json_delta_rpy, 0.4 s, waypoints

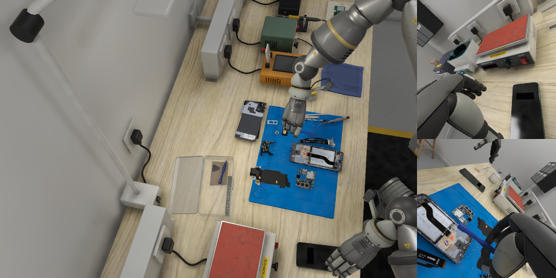R 472 -464 81, 10 4 -99, 72 69 10, 0, tips 14 33 90, 15 51 91, 5 38 54, -8 34 49, -18 34 45. L 607 -95 122, 0 0 -100, -100 0 0, 81, tips 13 10 103, 18 -89 104, 3 -89 105, -11 -90 102, -24 -88 86. Camera 936 -30 1071, -19 -48 -85, -86 50 -9

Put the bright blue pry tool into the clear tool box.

{"right": {"position": {"x": 112.1, "y": 7.3, "z": 5.5}, "rotation": {"roll": 5.7, "pitch": -6.2, "yaw": -24.2}, "thumb": {"thumb_x": 0.8, "thumb_y": 2.2, "thumb_z": -1.4}, "index": {"index_x": 0.6, "index_y": -2.9, "index_z": -1.3}, "middle": {"middle_x": 0.0, "middle_y": 0.0, "middle_z": -0.1}, "ring": {"ring_x": -0.1, "ring_y": 0.1, "ring_z": -0.3}, "little": {"little_x": 0.3, "little_y": 0.0, "little_z": 0.0}}, "left": {"position": {"x": -0.1, "y": 0.0, "z": 0.3}}}
